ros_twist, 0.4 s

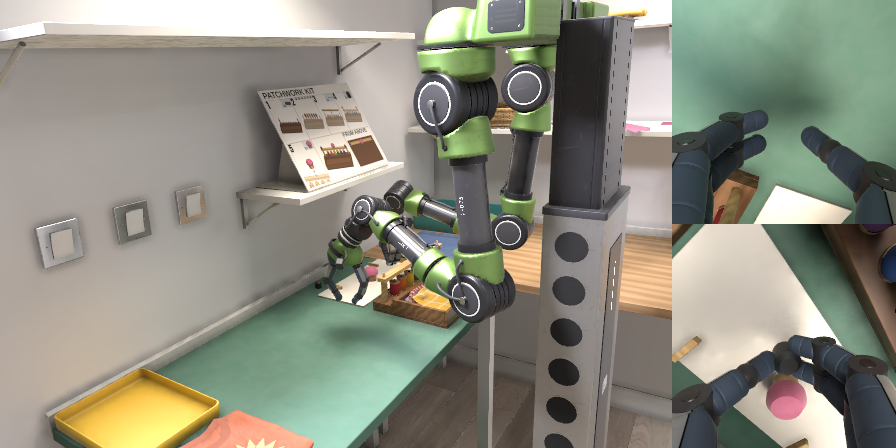R 510 -217 66, 0 2 -100, -86 51 1, 8, tips 0 -14 143, 12 12 146, -12 12 146. L 398 174 113, 1 0 -100, 94 35 1, 27, tips 0 23 146, 12 -21 147, -12 -22 147. Base. Camera -361 1193 670, 58 -76 -28, -80 -59 -6

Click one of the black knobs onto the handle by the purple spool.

right_twist: {linear: {x: -0.059, y: -0.066, z: 0.078}, angular: {x: 0.03, y: -0.01, z: -0.02}}
right_gripper: {position: 0.000}
right_thumb: {thumb_x: 0.000, thumb_y: 0.000, thumb_z: 0.000}
right_index: {index_x: 0.000, index_y: 0.000, index_z: 0.000}
right_middle: {middle_x: 0.000, middle_y: 0.000, middle_z: 0.000}
left_twist: {linear: {x: 0.000, y: 0.000, z: 0.000}, angular: {x: 0.00, y: 0.00, z: 0.00}}
left_gripper: {position: 0.027}
left_thumb: {thumb_x: 0.000, thumb_y: 0.000, thumb_z: 0.000}
left_index: {index_x: 0.000, index_y: 0.000, index_z: 0.000}
left_middle: {middle_x: 0.000, middle_y: 0.000, middle_z: 0.000}
cmd_vel: {linear: {x: 0.000, y: 0.000}, angular: {z: 0.000}}
